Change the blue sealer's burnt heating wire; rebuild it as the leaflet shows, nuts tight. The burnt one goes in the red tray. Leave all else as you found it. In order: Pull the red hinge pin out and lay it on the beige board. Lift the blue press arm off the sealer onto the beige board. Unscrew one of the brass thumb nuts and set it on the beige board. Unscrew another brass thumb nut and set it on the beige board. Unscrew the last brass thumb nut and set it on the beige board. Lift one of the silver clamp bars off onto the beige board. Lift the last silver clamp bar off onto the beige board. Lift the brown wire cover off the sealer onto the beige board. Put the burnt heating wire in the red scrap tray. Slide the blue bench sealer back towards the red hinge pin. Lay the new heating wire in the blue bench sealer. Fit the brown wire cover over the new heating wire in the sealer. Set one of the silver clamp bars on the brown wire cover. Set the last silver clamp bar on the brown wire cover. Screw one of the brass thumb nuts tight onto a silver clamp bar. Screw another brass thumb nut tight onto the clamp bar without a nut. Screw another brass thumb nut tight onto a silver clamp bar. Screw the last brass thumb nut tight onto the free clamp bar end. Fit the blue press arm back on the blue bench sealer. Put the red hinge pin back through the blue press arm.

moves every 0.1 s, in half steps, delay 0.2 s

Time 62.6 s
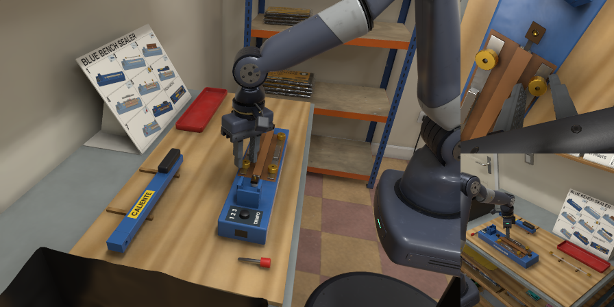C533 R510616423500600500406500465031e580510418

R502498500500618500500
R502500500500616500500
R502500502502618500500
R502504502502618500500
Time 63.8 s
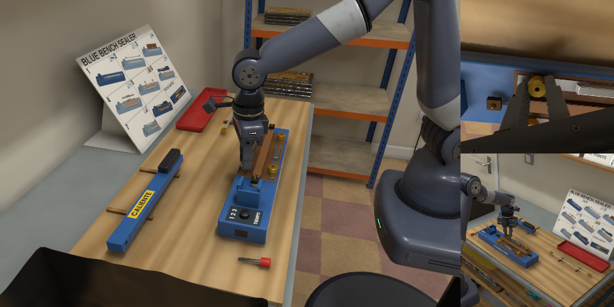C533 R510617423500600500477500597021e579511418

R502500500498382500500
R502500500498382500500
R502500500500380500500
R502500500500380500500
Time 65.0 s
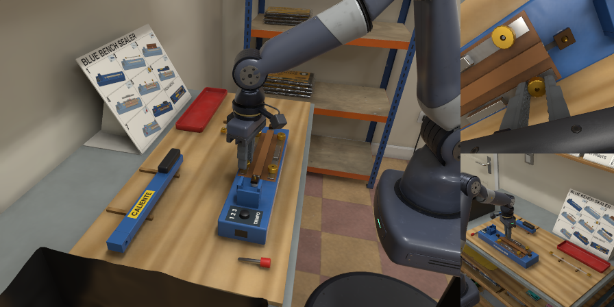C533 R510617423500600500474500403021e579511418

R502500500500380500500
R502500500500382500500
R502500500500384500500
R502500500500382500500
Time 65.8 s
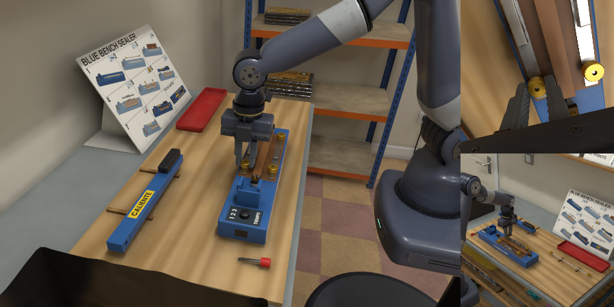C533 R510617423500600500600500497021e579511418

R502500500500382498500
R502500500500382500500
R502500500500390500500
R502500500500432500500
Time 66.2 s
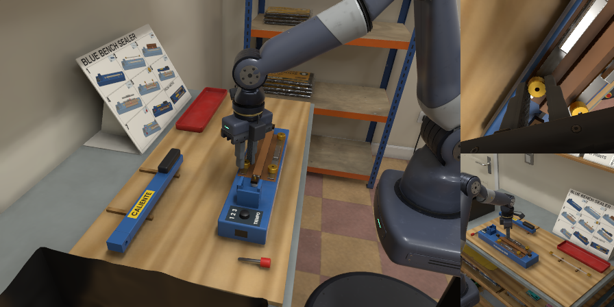C533 R510617423500600500557500582021e579511418

R502500500500476500500
hold
hold
R502500500500500500510
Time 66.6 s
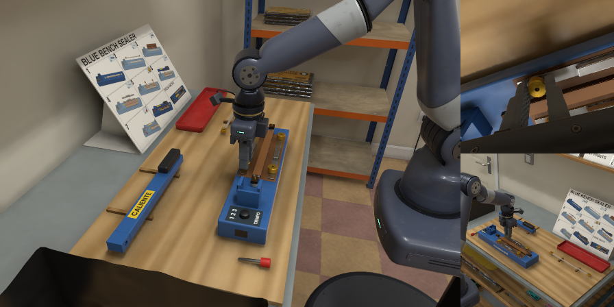C533 R510617423500600500529500596021e579511418

hold
hold
hold
R502498502500508500500
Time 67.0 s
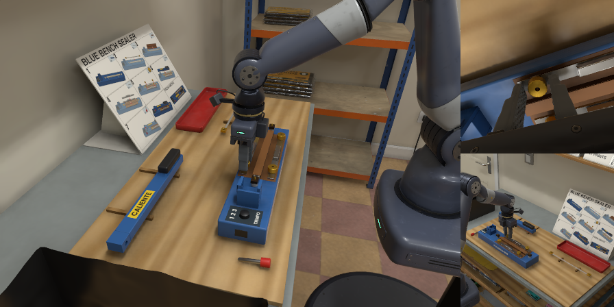C533 R510617423500600500529500596031e579511418

R502494502500550500500
R502490500500594500500
R500492500500614500500
R500496500500618500500
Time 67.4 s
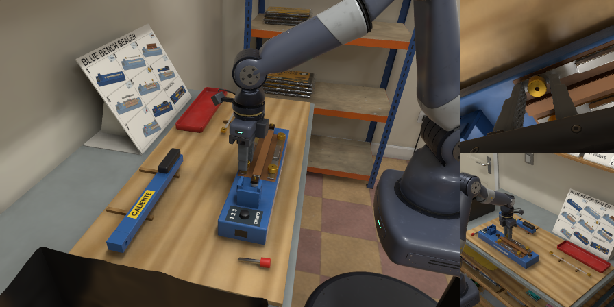C533 R510617423500600500553500585031e580510418

R502500502500618500500
R502500502500618500500
R502498500500620500500
R502498500500618500500
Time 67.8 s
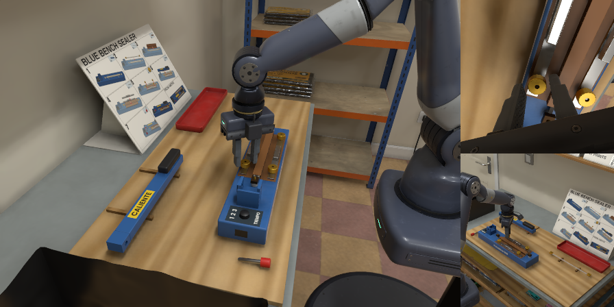C533 R510616423500600500599500513031e580510418

R502500500500618500500
R500500502500618500500
R502504502500616500500
R502508502500610500481
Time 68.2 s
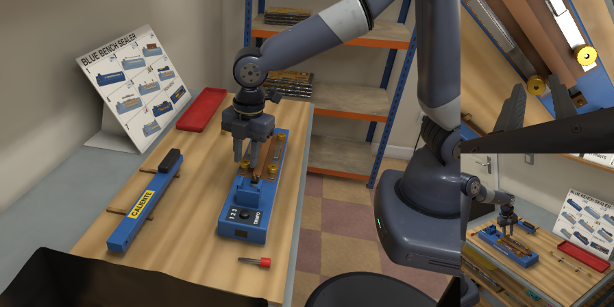C533 R510616423500600500571500430031e580510418

R502506500500568500500
R502500500500524500500
hold
R502498500500492500500
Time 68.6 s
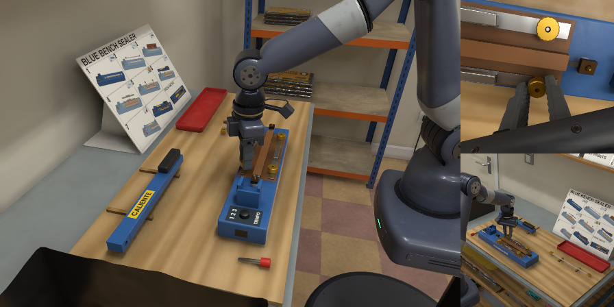C533 R510617423499600500516500401021e579511418

R502498500500450500500
R502498500500404500500
R502498500500384500500
R502498500500384500500
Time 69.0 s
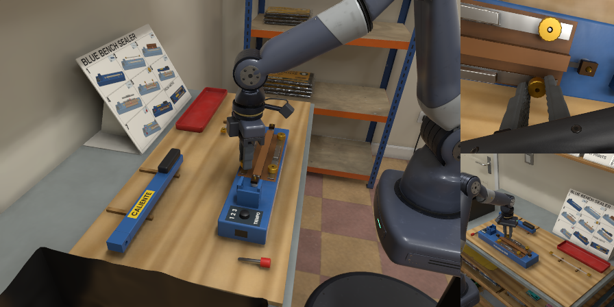C533 R510617423500600500541500409021e579511418

R502498500500382500500
R502498500500384500500
R502498500500384500500
R502498500500384500500
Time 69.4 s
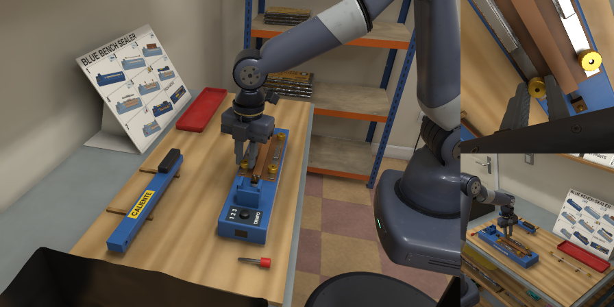C533 R510617423500600500597500475021e579511418

R502498500500380500500
R502500500500380500500
R502500500500384500500
R502498500500392500500
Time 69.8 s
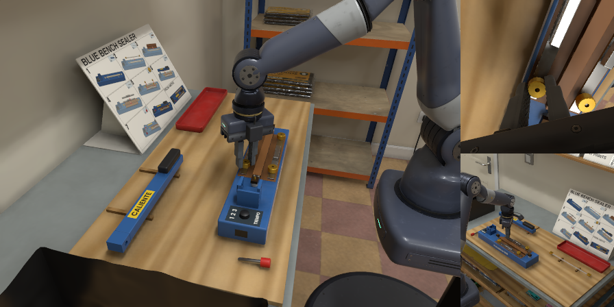C533 R510617423500600500580500560021e579511418

R502494500498432500500
R502490500498476500500
hold
hold
